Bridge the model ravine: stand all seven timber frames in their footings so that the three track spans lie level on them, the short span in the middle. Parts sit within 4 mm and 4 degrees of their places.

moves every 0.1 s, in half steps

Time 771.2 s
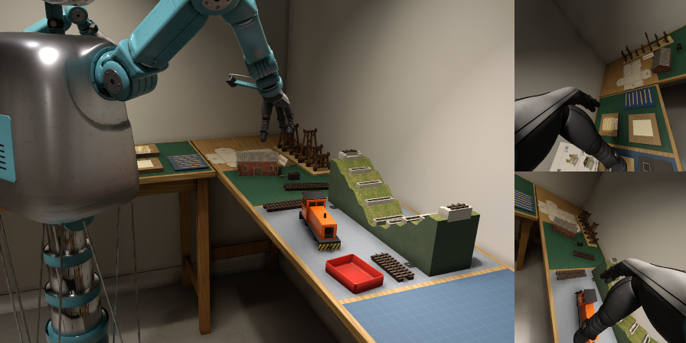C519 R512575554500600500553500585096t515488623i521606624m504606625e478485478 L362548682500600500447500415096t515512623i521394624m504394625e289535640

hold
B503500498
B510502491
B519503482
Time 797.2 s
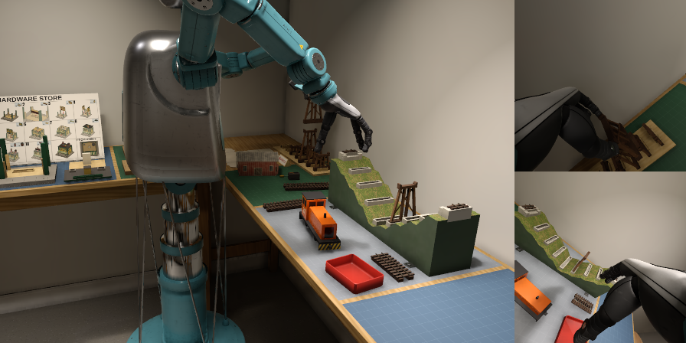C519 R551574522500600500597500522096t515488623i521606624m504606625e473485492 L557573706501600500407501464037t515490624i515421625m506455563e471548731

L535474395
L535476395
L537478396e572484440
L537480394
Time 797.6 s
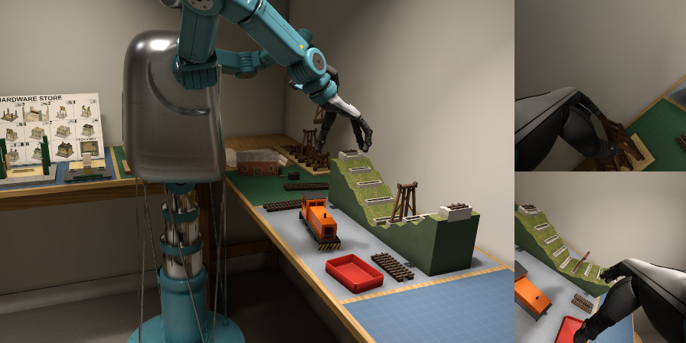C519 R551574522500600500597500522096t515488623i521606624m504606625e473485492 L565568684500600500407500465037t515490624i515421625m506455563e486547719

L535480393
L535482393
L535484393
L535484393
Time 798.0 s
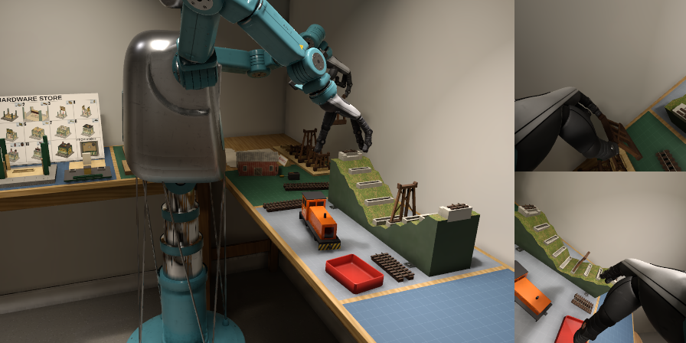C519 R551575522500600500597500522096t515488623i521606624m504606625e474485492 L572564661500600500406500465037t515490624i515421625m506455563e499543703

L533486395
L530490401e534474416
L525492412e525472426
L516496437e515484445
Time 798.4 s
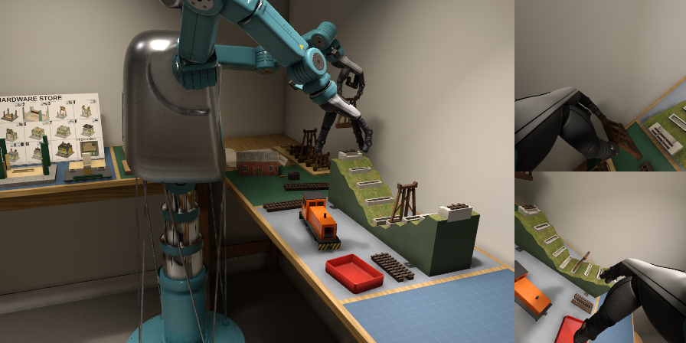C519 R551575522500600500597500522096t515488623i521606624m504606625e474485492 L578562641500600500406500465037t515490624i515421625m506455563e507538685

L507498463
L502500484
hold
L500500500500502500500
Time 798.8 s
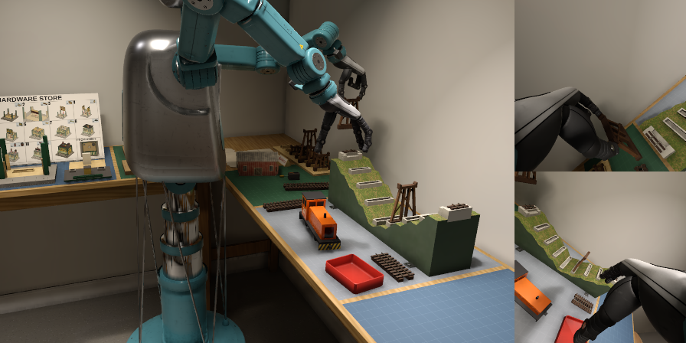C519 R551575522500600500597500522096t515488623i521606624m504606625e474484492 L579562638500600500406500465037t515490624i515421625m506456563e508537680

L500500500
hold
B500499500
B500493500
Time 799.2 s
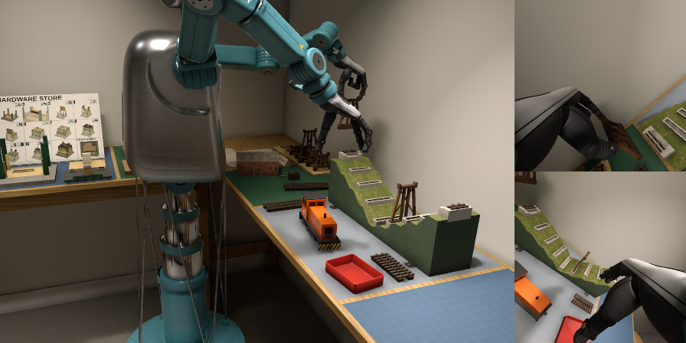C519 R551574522500600500597500522096t515488623i521606624m504606625e474484492 L579562638500600500406500465037t515490624i515421625m506455563e508537680

B501481500
B502467501
B503456501
B503447501
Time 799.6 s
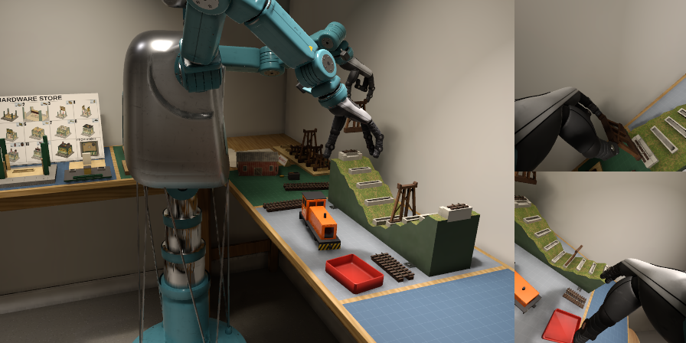C519 R556575507500600500597500523096t515488623i521606624m504606625e477484480 L583562623500600500406500465037t515490624i515421625m506456563e511537668

B504441501
B504438501
B504439501
B503443501
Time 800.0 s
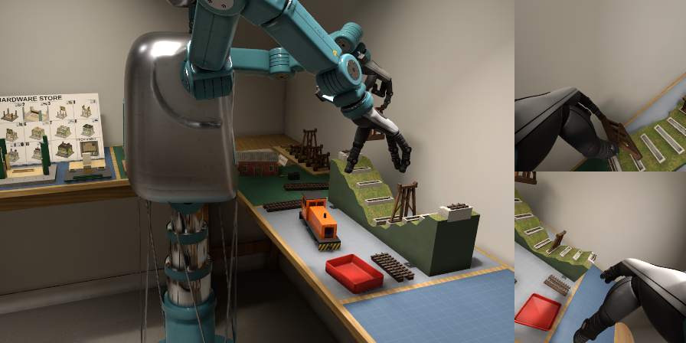C519 R564575481500600500597500523096t515488623i521606624m504606625e485484454 L591562597500600500406500465037t515490624i515421625m506456563e519537643

B503450501
B502460500
B502471500
B501484500
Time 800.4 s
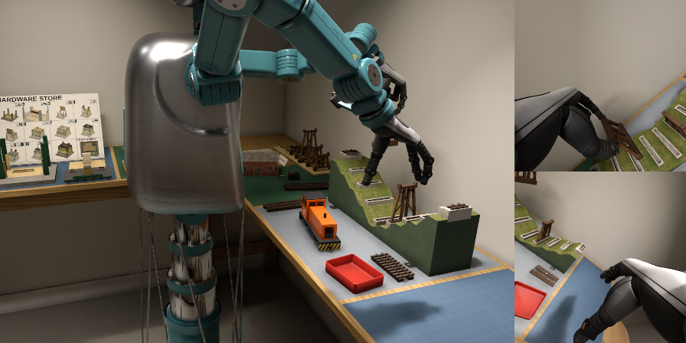C519 R568575466500600501597500523096t515488623i521606624m504606625e491484437 L596562582500600500406500465037t515490624i515421625m506456563e524537625

hold
hold
hold
hold
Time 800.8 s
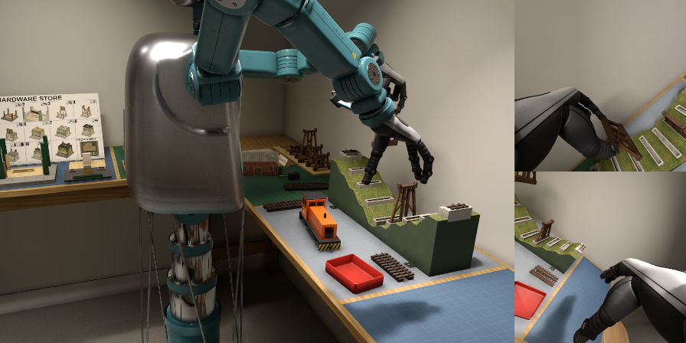C519 R568574467500600500597500523096t515488623i521606624m504606625e491484436 L595562582500600500406500465037t515490624i515421625m506455563e524537624

hold
hold
hold
L500516500
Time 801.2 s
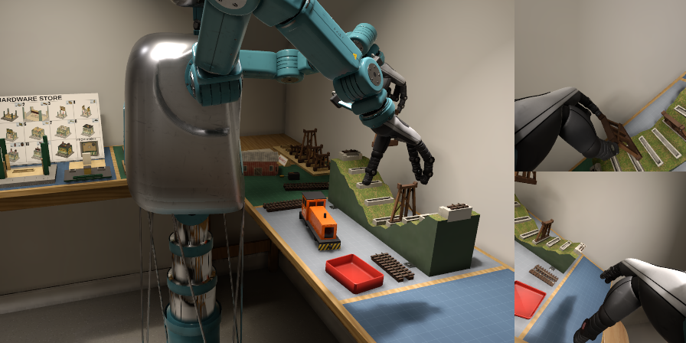C519 R568574466500600500597500523096t515488623i521606624m504606625e491484436 L595562582500600500406500465037t515490624i515421625m506455563e524537624

L500538498
L500570500500498498500
L502594502
L500610502
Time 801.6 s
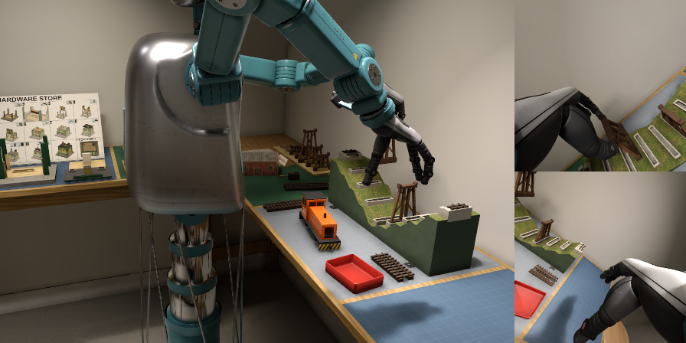C519 R568575466500600500597500523096t515488623i521606624m504606625e491484436 L596578582501600500407501464037t515490624i515421625m506455563e523545625

L500612500
L500606498e486548502
L500592500
L500566500
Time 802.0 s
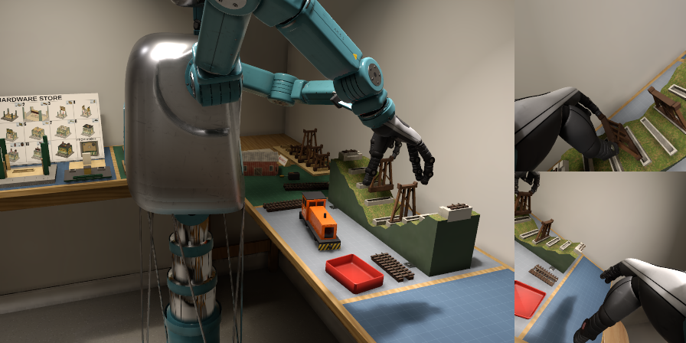C519 R568575466500600500597500523096t515488623i521606624m504606625e491484436 L596599582501600500407501464037t515490624i515421625m506455563e520556625

L500542500
L500518500
hold
L500500500
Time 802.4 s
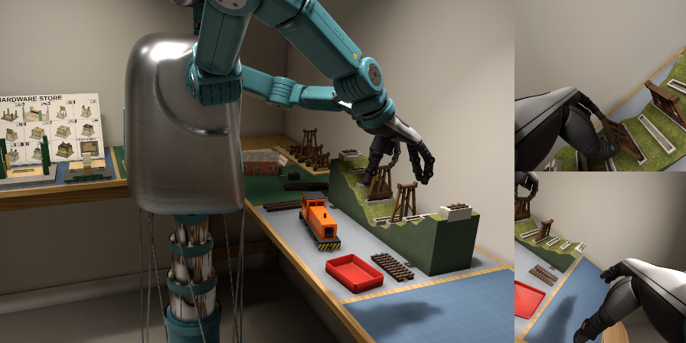C519 R568574466500600500597500523096t515488623i521606624m504606625e491484436 L596603582501600500407501464037t515490624i515421625m506455563e519559625

hold
hold
L500500500
L498502500
L498506500
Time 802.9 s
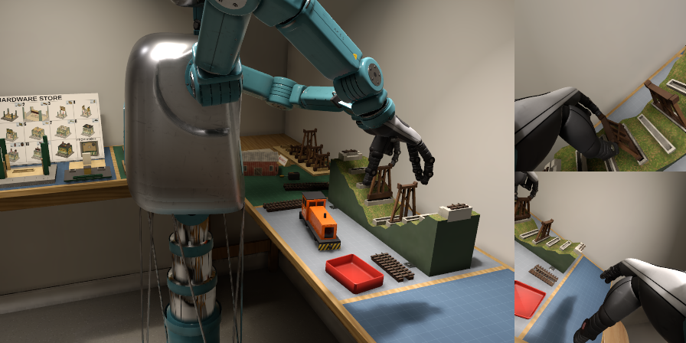C519 R568575466500600500597500523096t515488623i521606624m504606625e491484436 L595603582501600500407501464037t515490624i515421625m506455563e519559625

L500510500
L500512500
L500508500
L500506500
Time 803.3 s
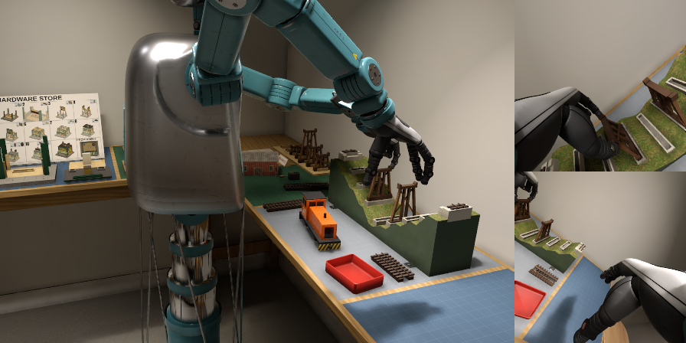C519 R568575466500600500597500523096t515488623i521606624m504606625e491484436 L595605582501600500407501464037t515490624i515421625m506455563e519560625

L500508500
L500512500
L500510500
L500506500
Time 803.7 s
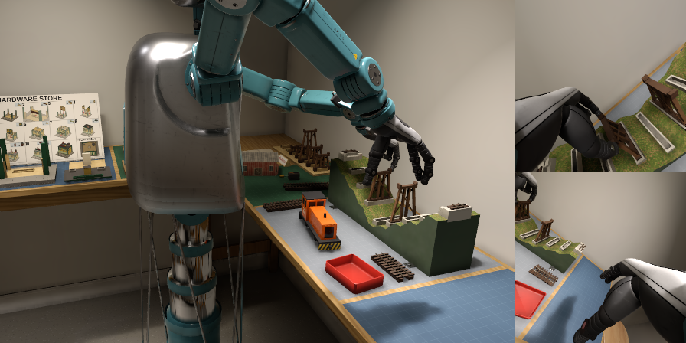C519 R568575466500600500597500523096t515488623i521606624m504606625e491484436 L595607582501600500407501464037t515490624i515421625m506455563e519561624

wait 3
L500500500t501493500i501507500
L500502500t500501500i500501500
Li500499500
Lt500501500i500499500
L498498500t500502500i500498500
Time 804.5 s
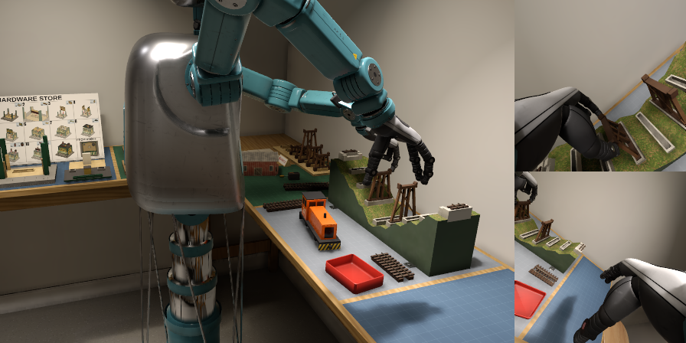C519 R568575466500600500597500523096t515488623i521606624m504606625e491484436 L595608582501600500407501464040t515492624i515419625m506455563e519561624

L498494500t500503500i500498500
L500480500t500508500i500490500m500501504
L499466506i500490500m500502507
L491458527500498500500t500504500m500502507
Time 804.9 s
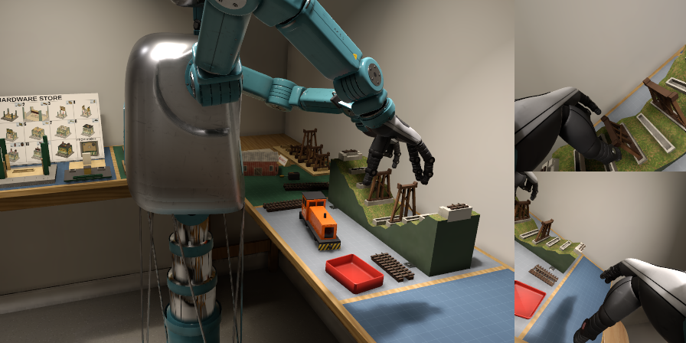C519 R568575466500600500597500523096t515488623i521606624m504606625e491484436 L595604582501600500407501464050t515499625i515410626m506457567e519560625

L481458556m500500506e491484557
L478464584m500499505e478486580
L478472602e469490587
L481480610e461492586
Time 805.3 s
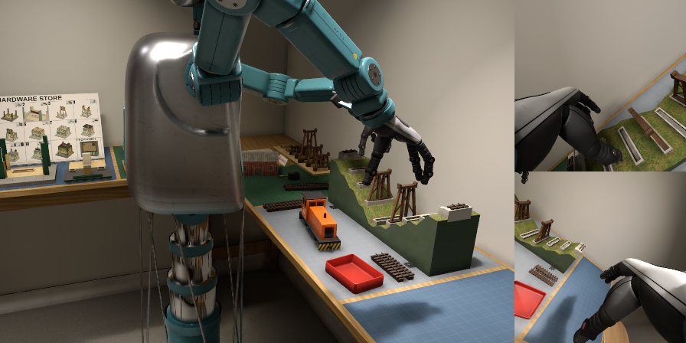C519 R568575466500600500597500523096t515488623i521606624m504606625e491484436 L592597595502600500407502463052t515500624i515408625m506457573e515557640

L483484611
L484490613
L484496613
L486502613
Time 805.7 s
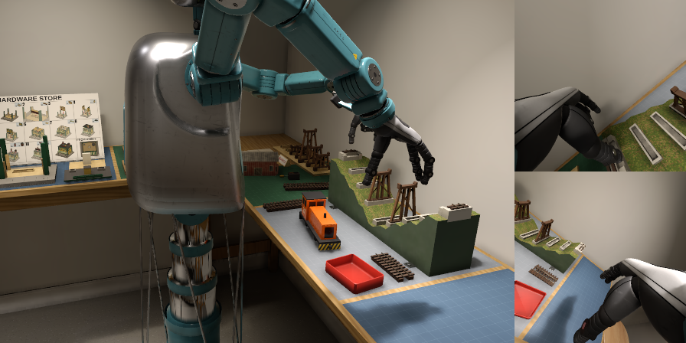C519 R568575466500600500597500523096t515488623i521606624m504606625e491484436 L588594619502600500407502463053t515500624i515408625m506457574e505556656

L486506613e451490556
L486514613e449490552
L486518613e450492544
L483526611
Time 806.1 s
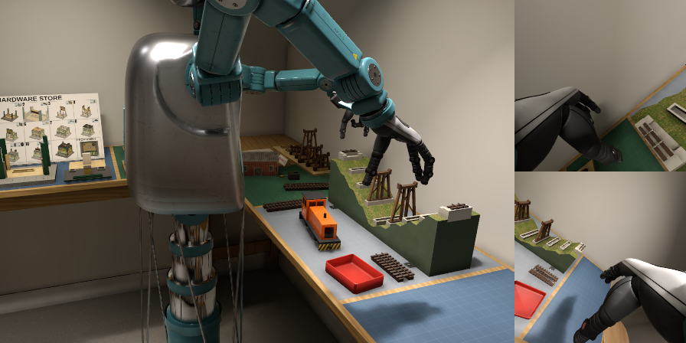C519 R568575466500600500597500523096t515488623i521606624m504606625e491484436 L584596646501600500407501463053t515500624i515408625m506457574e494554667

L481532608
L477540604
L476542602
L470546599
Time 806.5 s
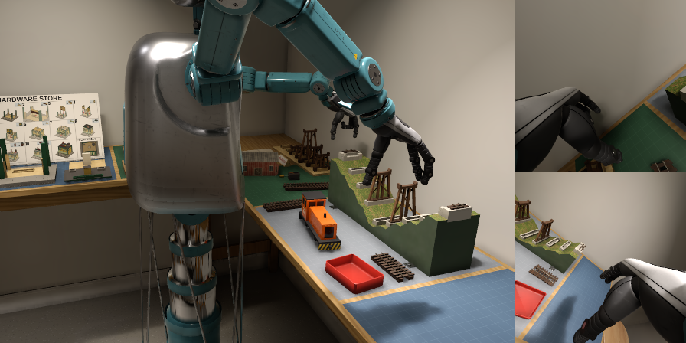C519 R568575466500600500597500523096t515488623i521606624m504606625e491484435 L581603666501600500407501463053t515500624i515408625m506457574e485555673

L466552597
L462554594
L459556590
L460554580500500502500
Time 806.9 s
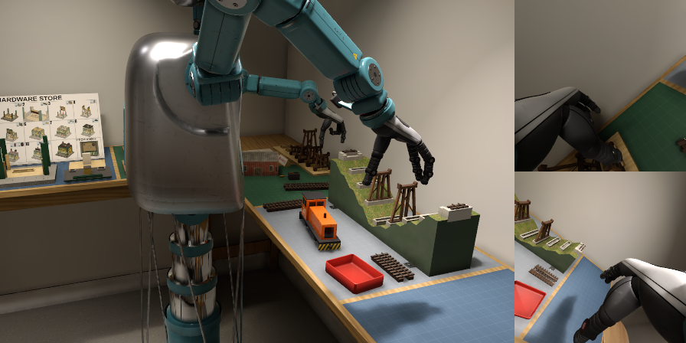C519 R568575466500600500597500523096t515488623i521606624m504606625e491484435 L572615688501600500407501463053t515500624i515408625m506457574e477557676

L464548568e483502506
L474536547
L486524531
L494512513
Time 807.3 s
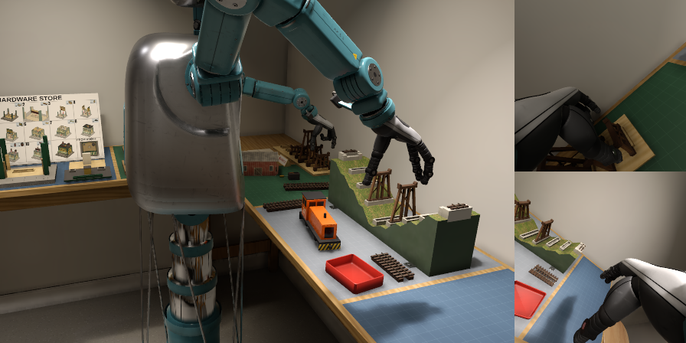C519 R568575466500600500597500523096t515488623i521606624m504606625e491484436 L566623699500600500407500463053t515500624i515408625m506457574e475558677

hold
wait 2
L500502500
hold
hold
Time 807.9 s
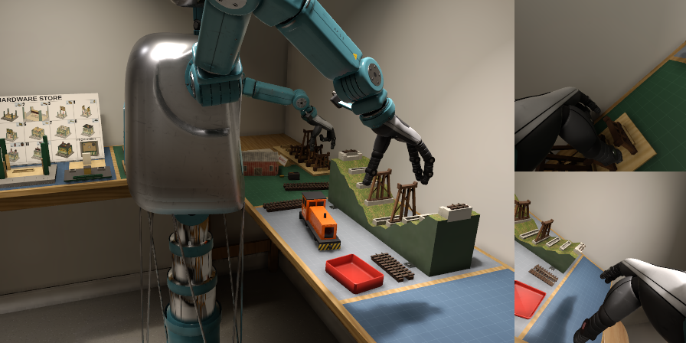C519 R568575466500600500597500523096t515488623i521606624m504606625e491484436 L566624700500600500407500463053t515500624i515408625m506457574e475558677

hold
L500508500t500496500i500504500
L502518500
L502524498t500496500i500504500
L502524498t500496500i500504500
